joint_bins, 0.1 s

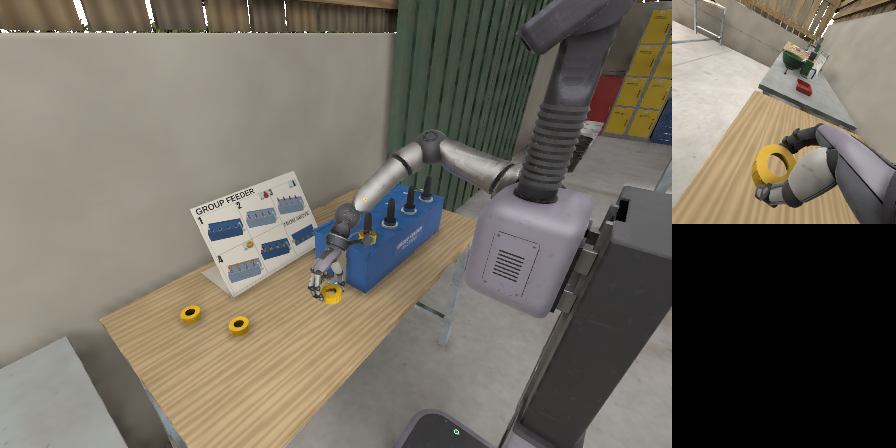R joints 104 13 56 95 144 24 158, 399 154 146, -35 12 -93, 32 95 0, 46, tips 13 8 105, 19 67 105, 5 67 105, -8 35 47. Torso joints 806. Base. Camera -24 619 713, 57 -65 -50, -76 -65 0

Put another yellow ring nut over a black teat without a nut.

140 141 128 137 130 134 131 98 128 128 128 128 128 128 128 128 128 128 129 127 128 128 128 128
